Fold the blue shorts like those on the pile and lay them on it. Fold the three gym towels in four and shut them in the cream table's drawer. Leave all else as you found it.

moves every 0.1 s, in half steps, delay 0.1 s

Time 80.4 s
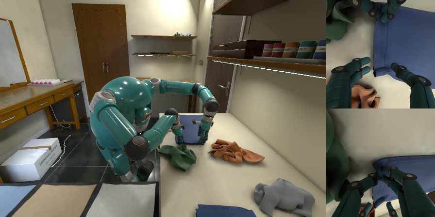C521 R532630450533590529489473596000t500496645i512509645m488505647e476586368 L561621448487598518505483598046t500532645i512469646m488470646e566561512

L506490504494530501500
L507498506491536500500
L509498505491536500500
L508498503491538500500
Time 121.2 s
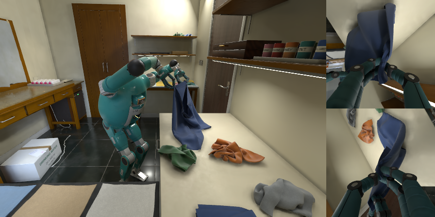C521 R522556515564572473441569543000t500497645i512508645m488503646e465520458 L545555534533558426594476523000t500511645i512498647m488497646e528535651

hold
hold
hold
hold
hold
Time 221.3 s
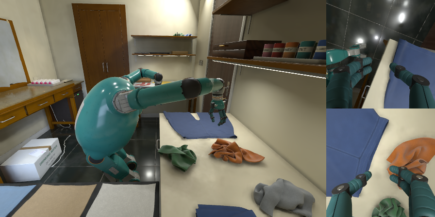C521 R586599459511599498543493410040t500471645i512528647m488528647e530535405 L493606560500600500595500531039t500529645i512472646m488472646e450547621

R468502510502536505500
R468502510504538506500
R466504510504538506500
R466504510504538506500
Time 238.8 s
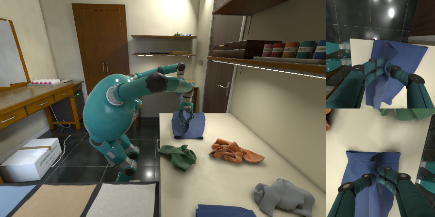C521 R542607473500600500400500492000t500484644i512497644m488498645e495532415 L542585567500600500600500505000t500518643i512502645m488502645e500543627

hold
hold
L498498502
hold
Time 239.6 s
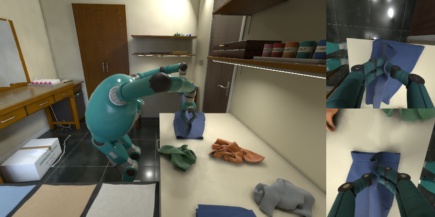C521 R544607472500600500400500492000t500484644i512497644m488498645e498532415 L544584566500600500600500505000t500517643i512502645m488502645e503543627

R506506500500504500500 L518512500500502500500
R510512500500508500500 L534526501500504500500
R512514500500510500500 L540532501500506500500
R512514500500510500500 L540528501500506500500
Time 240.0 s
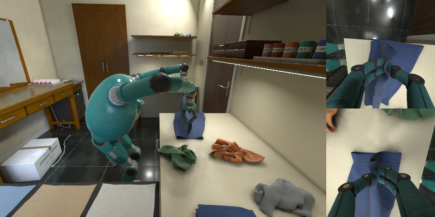C521 R544608472500600500400500494000t500484644i512497644m488498645e498532416 L547586566500600500600500503000t500517643i512502645m488502645e505545626

R512512500500510500500 L538528501500506500500
R512512500498510500500 L538530501500504498500
R512514500498510500500 L538530503500504498500
R512514500500510500500 L540528503500506498500
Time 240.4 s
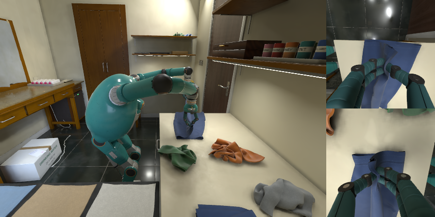C521 R547611472500600500400500501000t500484644i512497644m488498645e500534417 L555593566499600500600501499000t500517643i512502645m488502645e508549622

R512514500500510500500 L540528501500506500500
R512512500500510500500 L538530501500504500500
R512514498500508498500 L538534501500504498500
R510514498500506498500 L536538501500504498500
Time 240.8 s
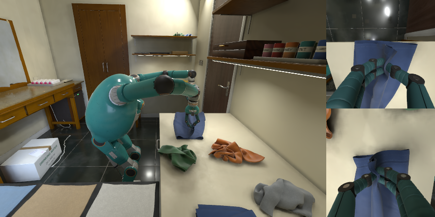C521 R550614472500600500400500509000t500484644i512497644m488498645e502535419 L564599567499600500600501495000t500517643i512502645m488502645e511552617

R510514498500504500500 L534542499500504500500
R510516500500504500500 L536542501e513514472
R510516500500504500500 L536540501500504498500
R510514498500506500500 L536538499500504498500
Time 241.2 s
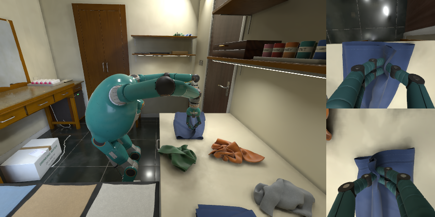C521 R552617472500600500401500514000t500484644i512497644m488498645e504537420 L573609567499600500600501493000t500517643i512502645m488502645e514557611

R510516498500506500500 L534542499500504498500
R510516500500504500500 L532538501
L520524502500502500500
hold
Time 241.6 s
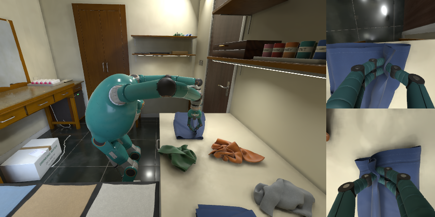C521 R555621472500600500401500517000t500484644i512497644m488498645e505539421 L581618566500600500599500490000t500517643i512502645m488502645e516561605

hold
L500498500
R500500498
hold
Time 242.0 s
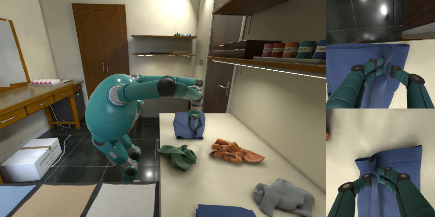C521 R555621472500600500402500517000t500484644i512497644m488498645e505539421 L582619566500600500599500489000t500517643i512502645m488502645e516561603

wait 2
R502504502 L504508504
R504510504 L506516506
R504512504 L508520508
R504512504 L508518508
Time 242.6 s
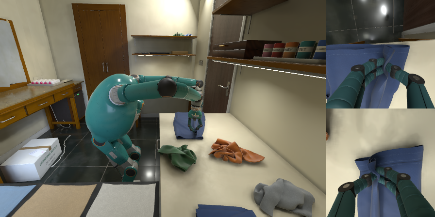C521 R555622473500600500401500517000t500484644i512497644m488498645e506540422 L582620567500600500599500489000t500517643i512502645m488502645e516562603

R504512504 L506520508
R502510504 L506518508
R502506502 L504510506
hold
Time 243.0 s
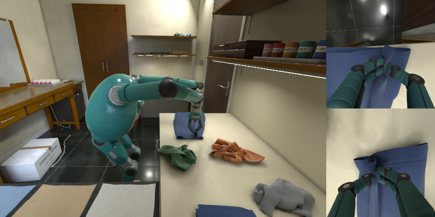C521 R556624474500600500402500517000t500484644i512497644m488498645e507541423 L584624568500600500599500489000t500517643i512502645m488502645e517565602

L500500500
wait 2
Rt500515493i500496496m500493495 Lt500485494i500506495m500506495
Rt500496500i500518502m500517501 Lt500502500i500483501m500483501
Rt500483502i500533503m500528502 Lt500515502i500468502m500468502
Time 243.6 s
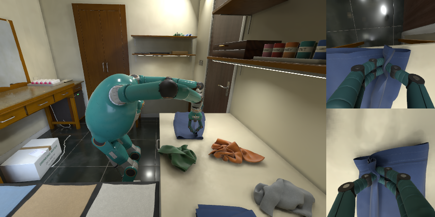C521 R556625474500600500402500517000t500484644i512497644m488498645e507541423 L584625569500600500599500489000t500517643i512502645m488501645e517565602

Rt500479503i500532503m500534502 Lt500519503i500469502m500469502
Rt500484502i500523501 Lt500516502i500476501m500477501
Rt500494500m500513500 Lt500507501i500489500m500490500
Ri500504500m500504500 Lt500501500i500496500
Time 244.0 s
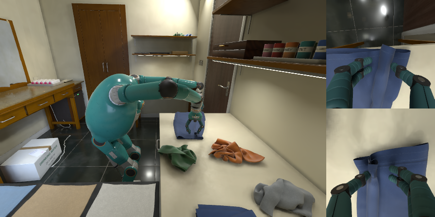C521 R556625474500600500402500517045t500467646i512529647m488529647e507541423 L584625569500600500599500489045t500533646i512471647m488470647e517565602

hold
hold
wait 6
R500500500500500498500 L502500500500500498500
R504500500498500488500 L506500500500500488500
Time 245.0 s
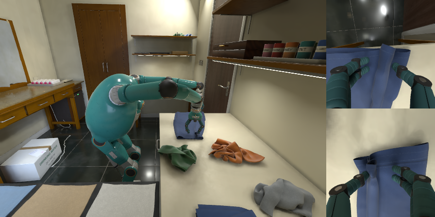C521 R556625474500600500402500517050t500466645i512533647m488533647e507541423 L584625569500600500599500489050t500534646i512467647m488467647e517565602

R508500498497500478500 L508500500499500478500
R510500500495500474500 L508500502499500474500
R510500500495500474500 L510502500499500472500
R510500500497500472500 L512502498499500472500e483494542
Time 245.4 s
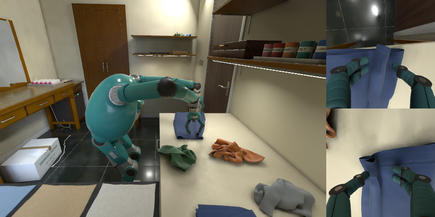C521 R558625474514599497402514517050t500466645i512533647m488533647e506539422 L586625569514599499599486489050t500534646i512467647m488467647e514565609

R510500500497500474500e494488498 L512500498499500474500
R514500498498500484500 L516498498498500484500
R522498499 L522498499
R524500497 L526500499
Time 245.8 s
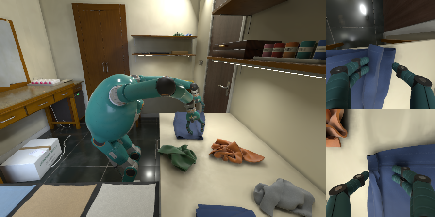C521 R562624473531595495407531517050t500466645i512533647m488533647e504537421 L590624568531595498594469490050t500534646i512467647m488467647e512564615

R524500499 L524500497
R524498499 L524498497
R524498497 L526498497
R524500497 L526498497
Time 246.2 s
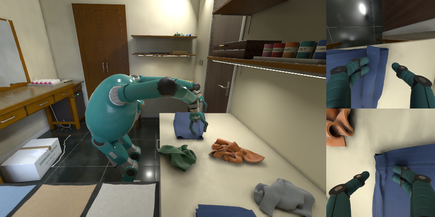C521 R566624473531595495406531517050t500466645i512533647m488533647e506539422 L595624568531595498595469490050t500534646i512467647m488467647e514565610

R524500499 L524498497
R524498499 L524498499
R524498497 L524500499
R524500497 L526500497
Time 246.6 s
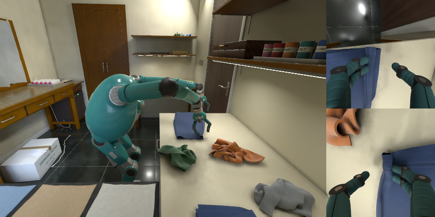C521 R572624472531595495406531517050t500466645i512533647m488533647e507540424 L600624567531595498595469490050t500534646i512467647m488467647e516566604

R524498497 L526498497
R524494499 L524492499
R524490499 L520488498
R522488499 L520488498
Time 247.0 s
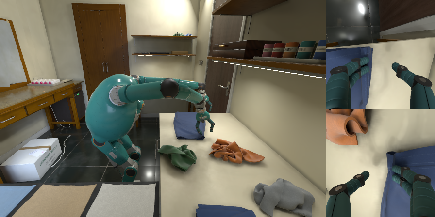C521 R577623472530595495406531517050t500466645i512533647m488533647e509541426 L605623566531595498595469490050t500534646i512467647m488467647e518566596

R518484498 L518486498
R506472500e498482504 L504472498
R492460502 L490460498
R482452504 L484452500
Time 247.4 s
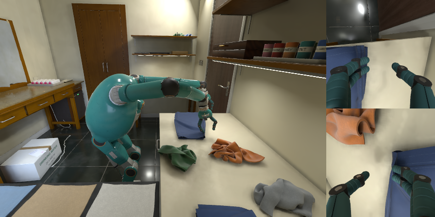C521 R580618471531595495406531517050t500466645i512533647m488534647e509540427 L608618566531595498595469490050t500534646i512467647m488467647e519564590

R478456503 L480458498
R482452504 L484452498
R482456504 L486456498
R490472502 L490472500
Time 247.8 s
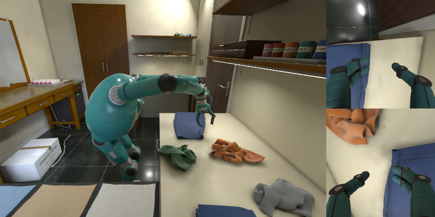C521 R576608472531595495407531517050t500466645i512533647m488533647e506534425 L604608565531595498594469490050t500534646i512467647m488467647e518558597

hold
hold
hold
R482492502500496506500t500496500i500504500m500504500 L478506493500500506500t500504500i500496500m500496500
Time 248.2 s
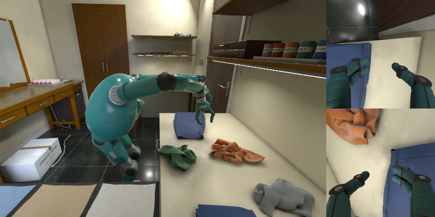C521 R575606472531595495406531517050t500466645i512533647m488533647e505533424 L603606566531595498595469490050t500534646i512467647m488467647e517557598

R464486503500494512500t500495500i500505500m500505500 L454512489500498512500t500512500i500488500m500488500
R460484503500492514500i500504500 L446514489500498514500t500520500i500480500m500480500
R460484503502492514500 L446516487500498514500t500523500i500475500m500475500e495498526
R460484503502492514500e488488492 L446516487502498514500t500527500i500473500m500477500
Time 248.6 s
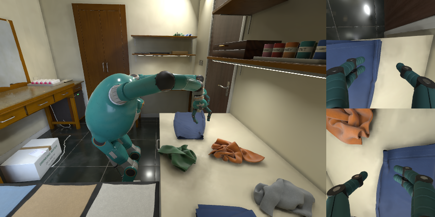C521 R569603473524597496404525513058t500462645i512537647m488537647e503531423 L595607564525597498596475491071t500544646i512457647m488457647e516557602

R458486501502492514500 L446516487502498514500t500523499i500478499m500478499
R460480503502492514500 L446510487500496514500t500514499i500486499m500485499
R458488503500492516500 L444518489500496516500t500506499
R462484503500492514500 L448514487500498516500t500502500
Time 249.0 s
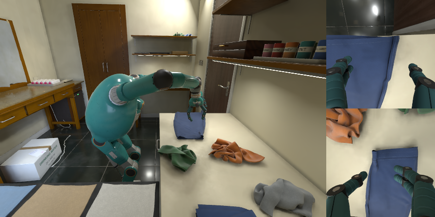C521 R558600474513599499401513506059t500461645i512538647m488538647e501529420 L582611561513599500599487493126t500574645i512427646m488427647e515557607

R462484503502492514500 L448516487500498514500
R460486503502490514500 L446516487500498514500
R462486503500492514500 L448516489500498514500
R474488501500496510500 L470520493
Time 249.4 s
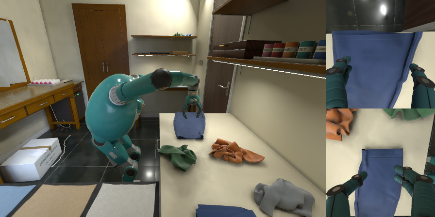C521 R549596474503600500400503500059t500461645i512538647m488538647e499528419 L570615558503600500600497494126t500575645i512426646m488426646e514559610

R486490500 L490528498500500504500
R492492500 L500532500
R494492500 L500530500
R494492500 L500530500
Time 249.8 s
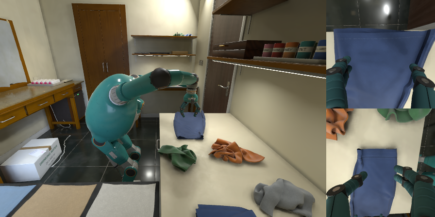C521 R546594474500600500400500499059t500461645i512538647m488538647e498527418 L567620557500600500600500495126t500575645i512426646m488426646e514562611

R492494500 L500530500
L500522500
L500514500
L500510500
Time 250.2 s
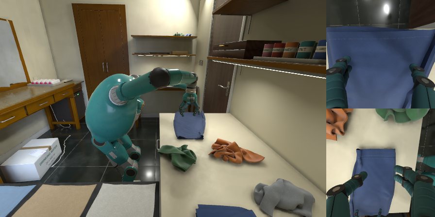C521 R545593474500600500400500499059t500461645i512538647m488538647e497527417 L567626557500600500600500495126t500575645i512426646m488426646e514565610

L500510500
R500500500 L500510500
L500510500
hold
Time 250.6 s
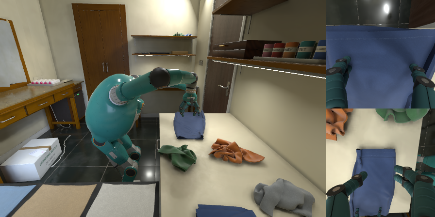C521 R545593474500600500400500499059t500461645i512538647m488538647e497527417 L567628557500600500600500495126t500575645i512426646m488426646e514566610

hold
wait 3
R498500500
hold
hold
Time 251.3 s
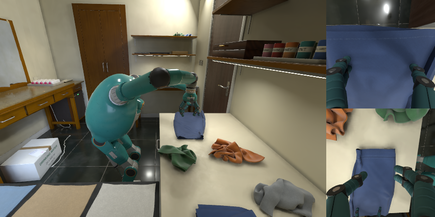C521 R545593474500600500400500499059t500461645i512538647m488538647e497527417 L567629557500600500600500495126t500575645i512426646m488426646e514567610

hold
L500500504
L500500510
L500500512
L500500512
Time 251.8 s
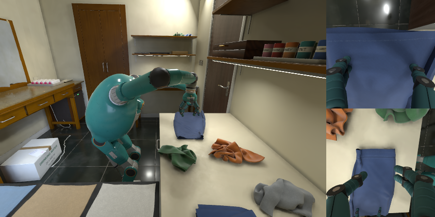C521 R545593474500600500400500499059t500461645i512538647m488538647e497527417 L567629559500600500600500495126t500575645i512426646m488426646e514567611

L500500512e498492508
L500500512
L500500510
L500502510
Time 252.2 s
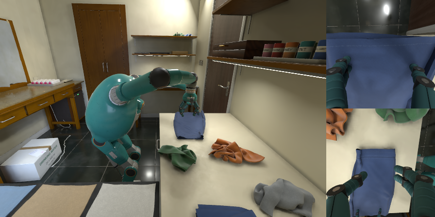C521 R545593474500600500400500499059t500461645i512538647m488538647e497527417 L567629561500600500600500495126t500575645i512426646m488426646e513566613

L500500508
hold
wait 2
L500502500
L500506500
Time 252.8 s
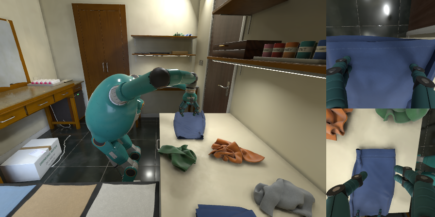C521 R545593474500600500400500499059t500461645i512538647m488538647e497527417 L567629562500600500600500495126t500575645i512426646m488426646e513566614

L500506500
L500506500
hold
hold
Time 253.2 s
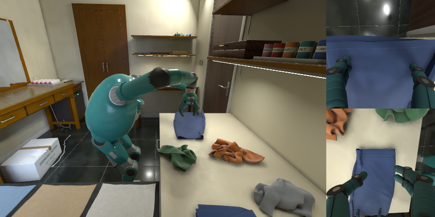C521 R545593474500600500400500499059t500461645i512538647m488538647e497527417 L567630562500600500600500495126t500575645i512426646m488426646e513566614

hold
L500502502
L500502506
L500502508m500501500
L500502510t500499500
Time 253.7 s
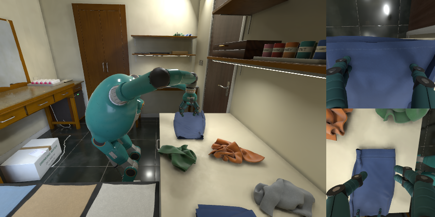C521 R545593474500600500400500499059t500461645i512538647m488538647e497527417 L567630563500600500600500494126t500575645i512426646m488426646e512566614

L500502510
L500502508
L500502508i500501500
L500502510
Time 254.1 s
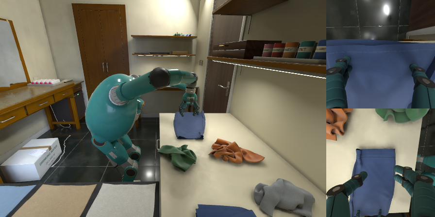C521 R545593474500600500400500499059t500461645i512538647m488538647e497527417 L567630565500600500600500494126t500575645i512426646m488426646e512566615

L500502510t500499501
L500502508
Lm500500501
hold
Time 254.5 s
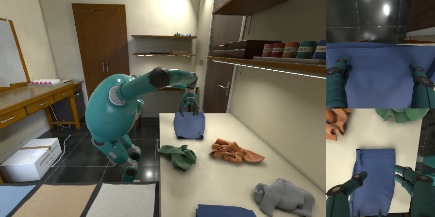C521 R545593474500600500400500499059t500461645i512538647m488538647e497527417 L567630566500600500600500494126t500575645i512426646m488426646e511566617

L500502502i500500501
hold
L500500500
L498496490
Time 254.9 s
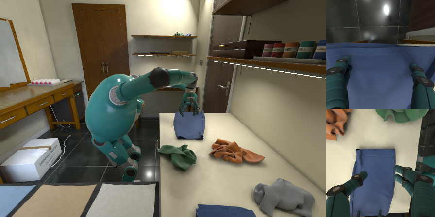C521 R545593474500600500400500499059t500461645i512538647m488538647e497527417 L567630567500600500600500494126t500575646i512426647m488426647e511566617

L496490480
L497484474m500500499
L499484474i500500499
L500490482
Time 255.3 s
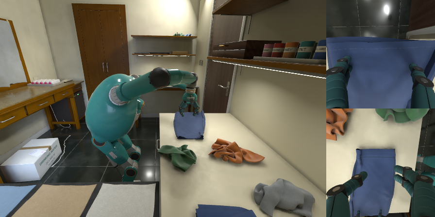C521 R545593474500600500400500499059t500461645i512538647m488538647e497527417 L567627563500600500600500495126t500575646i512426647m488427647e512566615

L500496494t500501500
hold
hold
hold
Lt500510494i500493497m500493497
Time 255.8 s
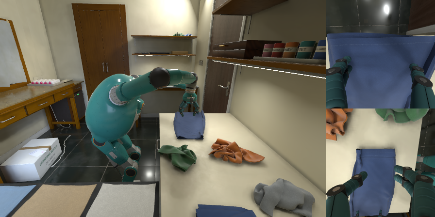C521 R545593474500600500400500499059t500461645i512538647m488538647e497527417 L567626561500600500600500495126t500576646i512426646m488426646e513565614

Lt500511494i500488495m500488495
hold
hold
Lt500501499
